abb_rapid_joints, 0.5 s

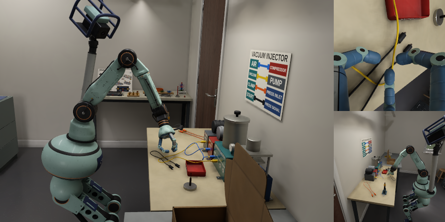R joints -1 22 122 100 -38 19, 444 -148 854, 25 -61 -75, -65 -68 33, 27, tips 0 -24 133, 18 10 133, -17 10 133. Torso joints 196. Base. Camera 280 -1503 1439, 9 96 -25, 100 -8 4
MoveAbsJ [-0.7,21.8,121.7,100.2,-38.5,18.6], vmax, fine, tool0;
g_MoveTo 26.8;
Set_thumb [0.0,-23.8,132.8];
Set_index [17.6,10.2,132.9];
Set_middle [-17.2,10.2,132.8];
Set_torso [196.2];
Set_base [0.0,0.0,0.0];

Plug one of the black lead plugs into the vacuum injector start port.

MoveAbsJ [2.9,22.0,120.9,98.4,-36.5,17.2], vmax, fine, tool0;
g_MoveTo 11.0;
Set_thumb [0.0,-17.5,131.2];
Set_index [11.2,6.6,130.3];
Set_middle [-11.5,6.5,130.3];
Set_base [0.0,0.1,0.0];
